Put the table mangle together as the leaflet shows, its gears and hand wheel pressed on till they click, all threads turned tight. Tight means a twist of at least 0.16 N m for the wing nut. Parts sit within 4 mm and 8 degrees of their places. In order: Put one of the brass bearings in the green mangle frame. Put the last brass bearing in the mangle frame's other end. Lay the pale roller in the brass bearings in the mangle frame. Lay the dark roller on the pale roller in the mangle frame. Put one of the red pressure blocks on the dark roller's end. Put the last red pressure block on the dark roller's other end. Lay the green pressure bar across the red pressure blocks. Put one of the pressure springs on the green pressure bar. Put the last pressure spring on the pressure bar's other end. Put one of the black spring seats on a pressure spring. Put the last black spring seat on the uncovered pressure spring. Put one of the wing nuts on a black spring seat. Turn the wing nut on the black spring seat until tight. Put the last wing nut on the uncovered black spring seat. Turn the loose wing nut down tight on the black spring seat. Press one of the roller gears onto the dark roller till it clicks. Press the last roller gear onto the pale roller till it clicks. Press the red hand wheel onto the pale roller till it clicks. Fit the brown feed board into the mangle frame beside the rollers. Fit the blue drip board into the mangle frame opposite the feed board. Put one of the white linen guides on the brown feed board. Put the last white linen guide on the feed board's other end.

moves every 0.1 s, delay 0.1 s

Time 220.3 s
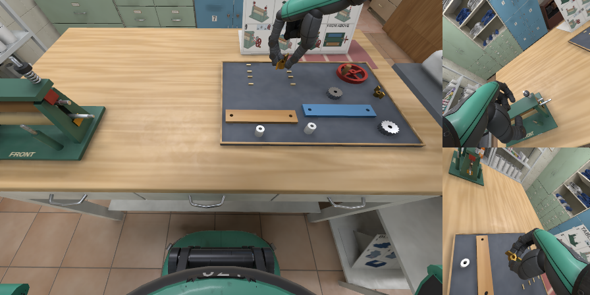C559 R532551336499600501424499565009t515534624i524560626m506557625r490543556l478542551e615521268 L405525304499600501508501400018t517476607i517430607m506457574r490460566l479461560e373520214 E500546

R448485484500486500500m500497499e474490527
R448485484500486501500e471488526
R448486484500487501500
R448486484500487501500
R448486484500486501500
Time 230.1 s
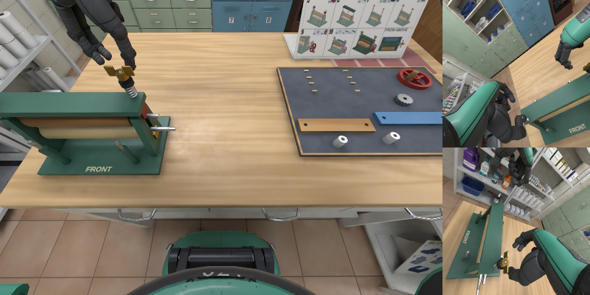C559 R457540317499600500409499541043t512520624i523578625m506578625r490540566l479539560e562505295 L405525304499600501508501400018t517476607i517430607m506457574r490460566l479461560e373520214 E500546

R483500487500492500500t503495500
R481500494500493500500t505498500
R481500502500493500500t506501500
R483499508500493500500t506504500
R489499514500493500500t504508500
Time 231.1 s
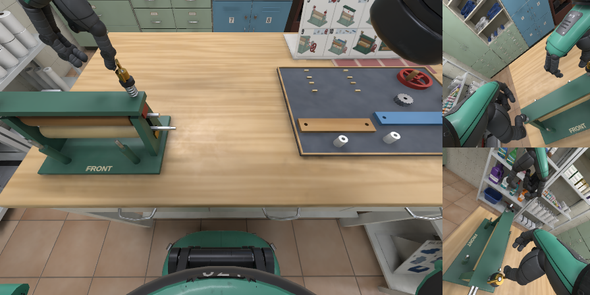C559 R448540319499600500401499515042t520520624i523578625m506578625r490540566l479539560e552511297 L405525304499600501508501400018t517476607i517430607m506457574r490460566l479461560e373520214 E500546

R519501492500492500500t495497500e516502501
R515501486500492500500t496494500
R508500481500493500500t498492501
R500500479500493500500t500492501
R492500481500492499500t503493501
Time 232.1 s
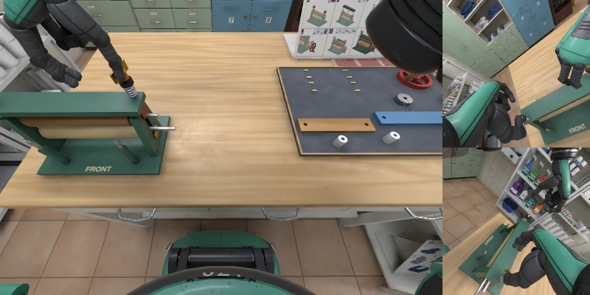C559 R449540309500600500401500488055t515507625i523578625m506578625r490540566l479539560e551514298 L405525304499600501508501400018t517476607i517430607m506457574r490460566l479461560e372520214 E500546

R495500518501493501500t499511499e488493498
R502500520501492501500t493511499e494493498
R511500518501492501500t492508499e503493499
R517500512501492500500t490502500
R521501504500493500500t492498500
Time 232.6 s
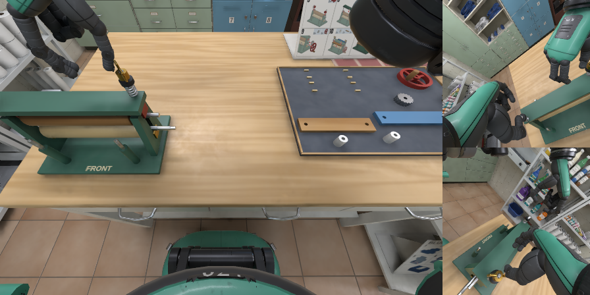C559 R448540316500600500403500474040t520522623i523578625m506578625r490540566l479539560e547510297 L405525304499600501508501400018t517476607i517430607m506457574r490460566l479461560e373520214 E500546

R521500495500493500500t494495501
R517500487500492500500t497493501
R511500482500492500500t500492501
R502500480500493500500t502493501
R495500479500493500500t504494501
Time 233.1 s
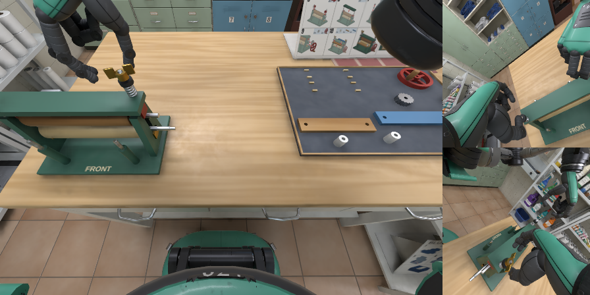C559 R456540312499600500408500461043t509519624i523578625m506578625r490540566l479539560e554512297 L405525304499600501508501400018t517476607i517430607m506457574r490460566l479461560e373520214 E500546

R488500483500492499500t506497501e488497498
R484500489499492499500t507500500e479497498
R481500497499493500500t507504500e478494496
R482500504500493500500t505508500e475492495
R486500511501493500500t500511500e477491494
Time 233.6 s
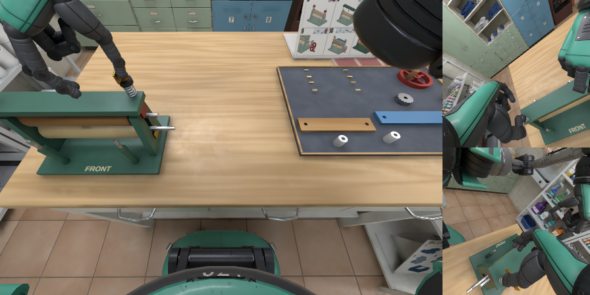C559 R452540306500600500413500450055t515507625i523578625m506578625r490540566l479539560e546511297 L405525304499600501508501400018t517476607i517430607m506457574r490460566l479461560e372520214 E500546

R492501517500492501500t494512499e481493494
R499501520500492501500t489512499
R507501520501492501500t488506499
R515501514501492500500t489500500
R521500508500492500500t492496500
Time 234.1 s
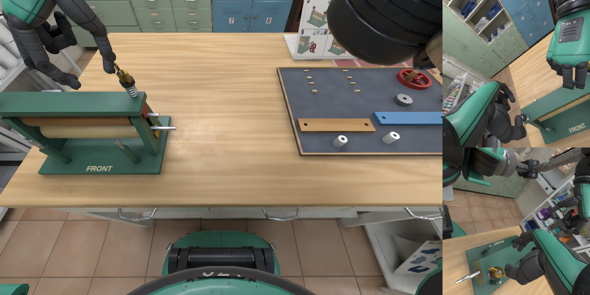C559 R449541313500600500422500438039t519524623i523578625m506578625r490540566l479539560e539509295 L405525304499600501508501400018t517476607i517430607m506457574r490460566l479461560e373520214 E500546

R522500498500493500500t495494501e517498503
R519501490500493500500t498493501e518492502
R513500483500492500500t501493501e514493501
R507499481500493500500t503494501e508497501
R503500487500496500500t505496501e506499500
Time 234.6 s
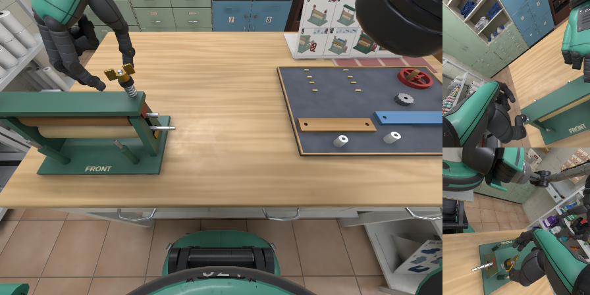C559 R458541310500600501431500427044t508518624i523578625m506578625r490540566l479539560e545507295 L405525304499600501508501400018t517476607i517430607m506457574r490460566l479461560e373520214 E500546

Rt507498501e502500500
R501500503t507501501
R501500509t507502500
R501499512t505503500
R501499510t500502499
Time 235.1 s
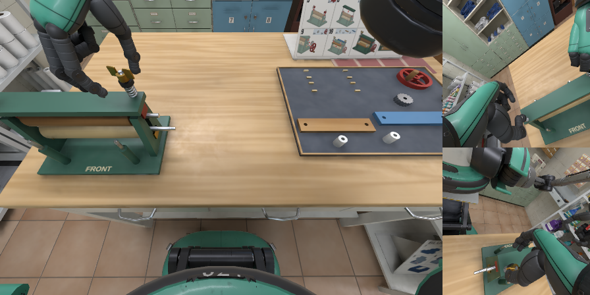C559 R459541309500600500434500425049t516514625i523578625m506578625r490540566l479539560e546508296 L405525304499600501508501400018t517476607i517430607m506457574r490460566l479461560e373520214 E500546

R501498509t498502500
R501498508
R501499505
hold
hold
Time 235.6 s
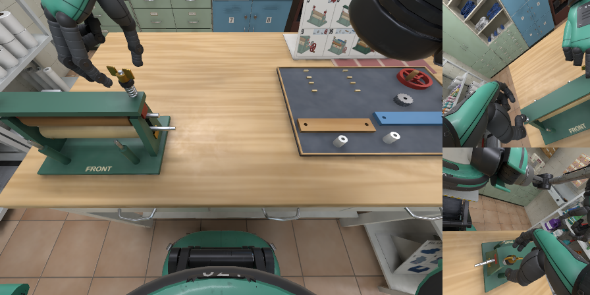C559 R460540314500600500434500425046t515516625i523578625m506578625r490540566l479539560e544508296 L405525304499600501508501400018t517476607i517430607m506457574r490460566l479461560e373520214 E500546

hold
Rt500506500i500495500m500495500
Rt500511500i500489500m500489500
Rt500511500i500488500m500488500
Rt500506499i500498500m500498500
Rt501521494i499491498m500491497r500500498l500500498
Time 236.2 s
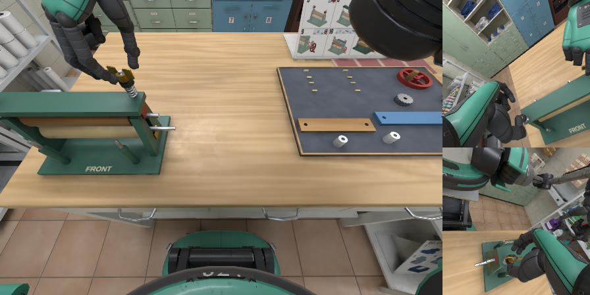C559 R460540314500600500434500425025t515527625i523567625m506567625r490540566l479539560e544508296 L405525304499600501508501400018t517476607i517430607m506457574r490460566l479461560e373520214 E500546

Rt500502499i500499500m500498500r500500501l500500499
Rt501515495i499490498m500491497r500500499l500500499
Rt503523490i499486496m499487495r500500497l500500497
R499500499t503525489i498486495m499487494r500500497l501500497
R498499497499500500500t499487504i501507502m500504502r500500502l500500502
